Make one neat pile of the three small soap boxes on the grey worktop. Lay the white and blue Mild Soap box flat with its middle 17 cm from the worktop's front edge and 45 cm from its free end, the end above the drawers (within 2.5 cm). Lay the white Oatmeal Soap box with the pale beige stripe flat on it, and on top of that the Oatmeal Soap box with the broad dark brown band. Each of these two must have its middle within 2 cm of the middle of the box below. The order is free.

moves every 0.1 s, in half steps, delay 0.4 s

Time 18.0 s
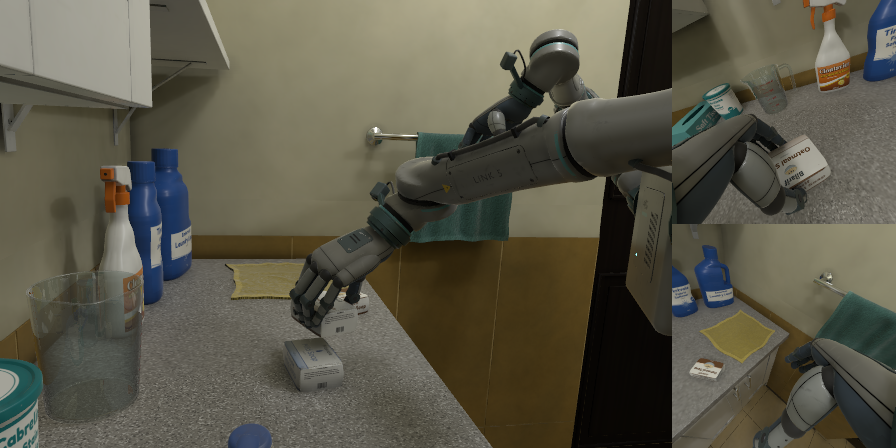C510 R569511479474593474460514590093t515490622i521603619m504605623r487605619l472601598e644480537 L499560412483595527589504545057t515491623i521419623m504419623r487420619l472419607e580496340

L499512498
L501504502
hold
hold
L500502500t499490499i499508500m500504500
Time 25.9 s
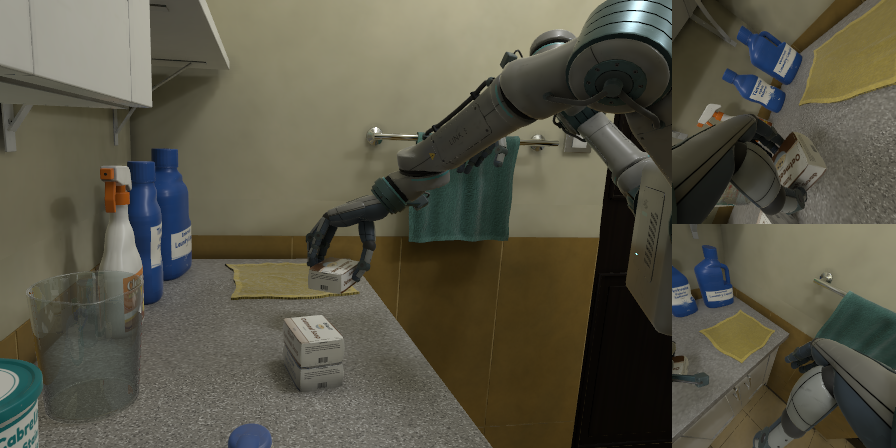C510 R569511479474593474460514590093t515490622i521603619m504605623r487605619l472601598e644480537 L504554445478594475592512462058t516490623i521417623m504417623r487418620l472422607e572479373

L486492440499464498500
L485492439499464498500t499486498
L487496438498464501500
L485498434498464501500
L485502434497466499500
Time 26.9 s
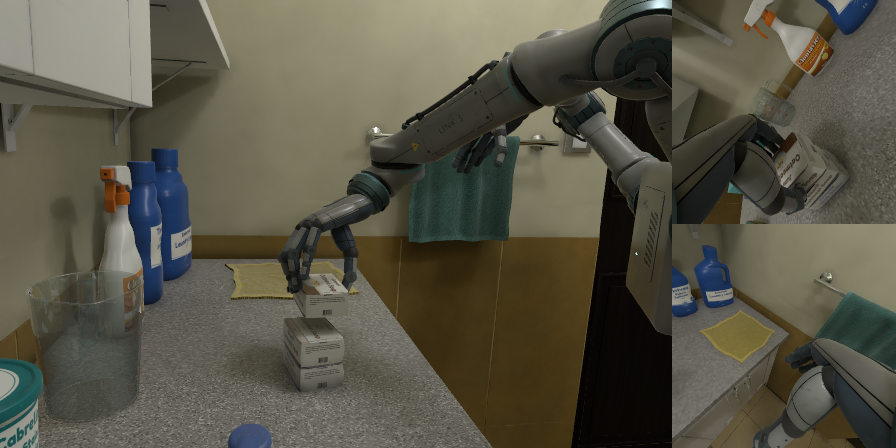C510 R569511479474593474460514590093t515490622i521603619m504605623r487605619l472601598e644480537 L497552410498594467596512526058t516490623i521417623m504417623r487418620l472422607e576476371

hold
hold
hold
Lt500490499i500507500m500503500
L500500500t500496500i500502500m500501500r500501500
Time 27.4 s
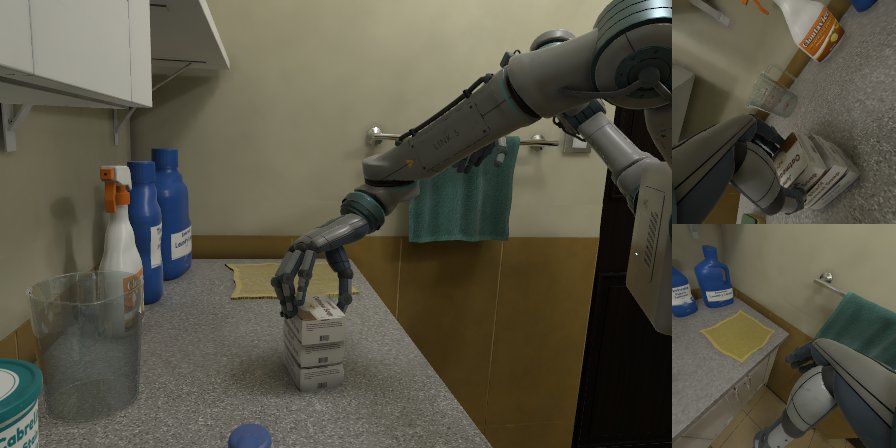C510 R569511479474593474460514590093t515490622i521603619m504605623r487605619l472601598e644480537 L496558404499594467595512530058t515490623i521417623m504417623r487417620l472422607e574478369

L500498500t500501500i500499500m500499500r500499500l500499500
Lt500503500i500497500m500497500r500496500l500496499
L500496500t500505500i500495500m500495500r500494500l500494499
L500492500t500516499i500484497m500484500r500484500l500480492
L500482500t500516499i500485497m500483500r500484500l501483493
L503470501t500510499m500488499l501488495
L510448511l500495498
L519428522
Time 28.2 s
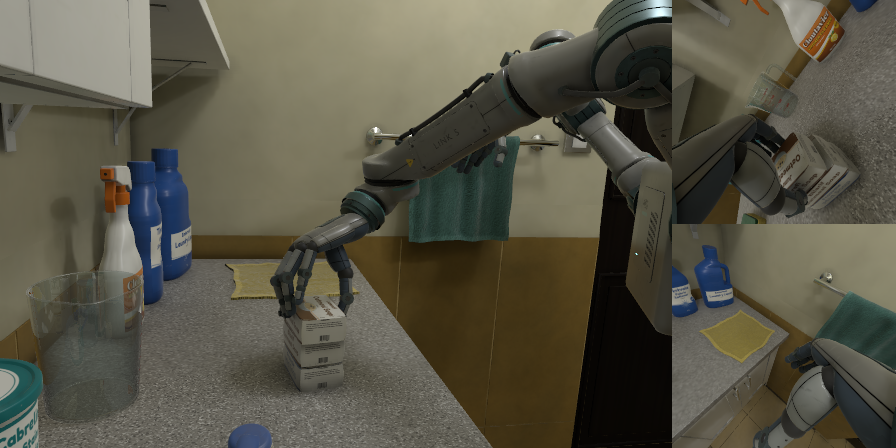C510 R569511479474593474460514590093t515490622i521603619m504605623r487605619l472601598e644480537 L496557404499594466595512530064t515493623i521414623m504414623r487414620l472418606e574478369

L535426537r500499500
L545436550
L553448557
L553460557
L544470548
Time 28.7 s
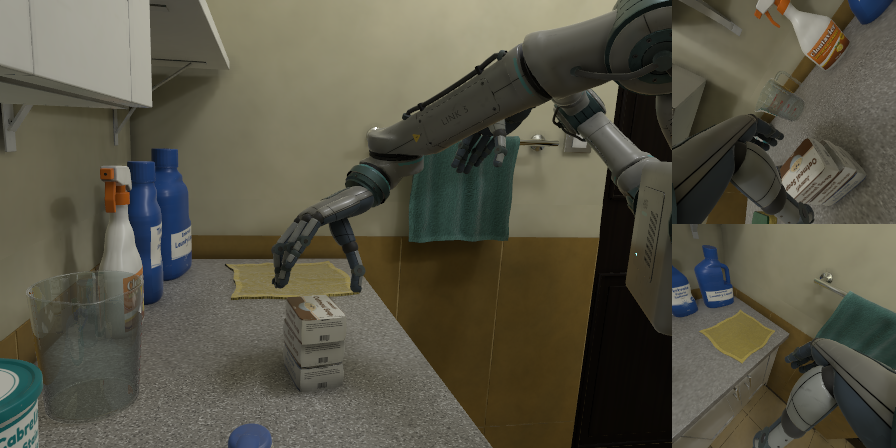C510 R569511479474593474460514590093t515490622i521603619m504605623r487605619l472601598e644480537 L499544408499594467595512530093t515507622i521399620m504398622r487398620l472400599e580472369

L530482532
L515492517
hold
L498500501
hold
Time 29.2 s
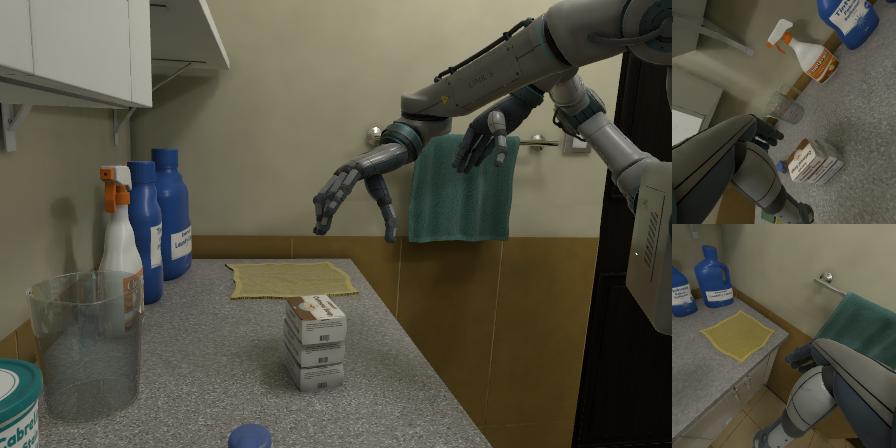C510 R569511479474593474460514590093t515490622i521603619m504605623r487605619l472601598e644480537 L511533421499594466595512530093t515507622i521399620m504398622r487397620l472400599e585466375

hold
hold
hold
hold
hold
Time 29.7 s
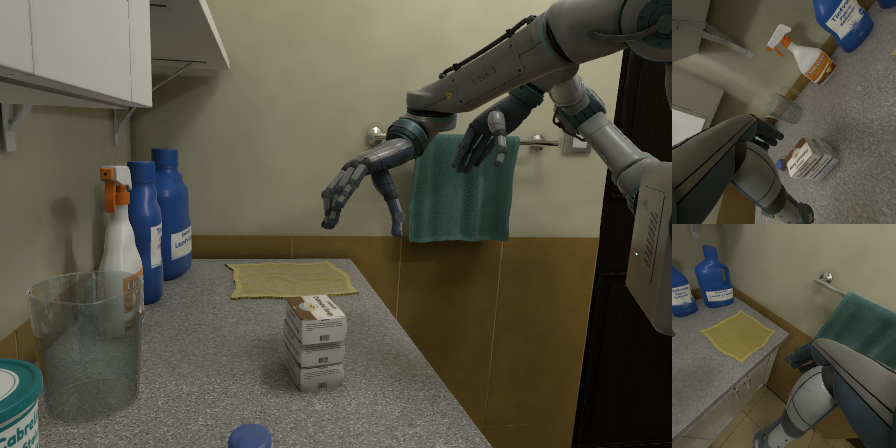C510 R569511479474593474460514590093t515490622i521603619m504605623r487605619l472601598e644480537 L513532423499594466595512530093t515507622i521399620m504398622r487397620l472400599e586466377

hold
hold
hold
hold
hold
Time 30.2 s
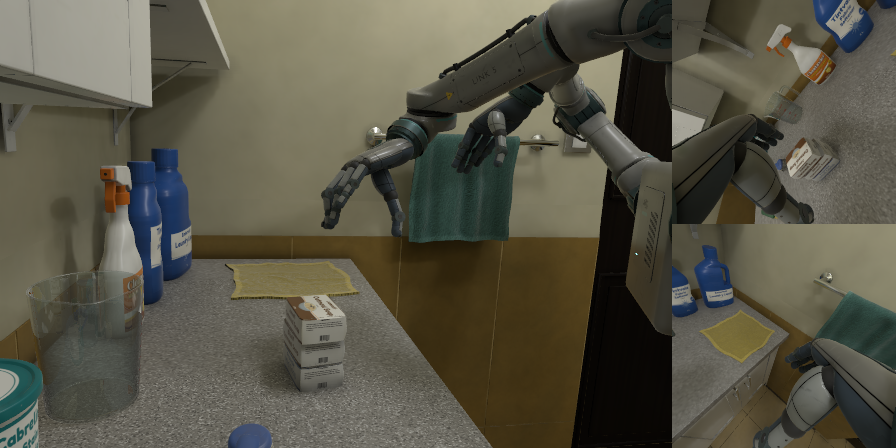C510 R569511479474593474460514590093t515490622i521603619m504605623r487605619l472601598e644480537 L513532423499594466595512530093t515507622i521399620m504398622r487397620l472400599e586466377

hold
hold
hold
hold
hold
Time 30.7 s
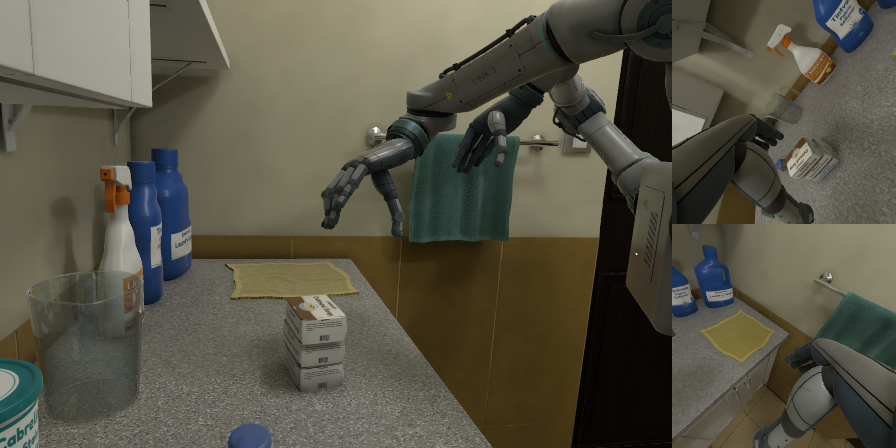C510 R569511479474593474460514590093t515490622i521603619m504605623r487605619l472601598e644480537 L513532423499594466595512530093t515507622i521399620m504398622r487397620l472400599e586466377

done
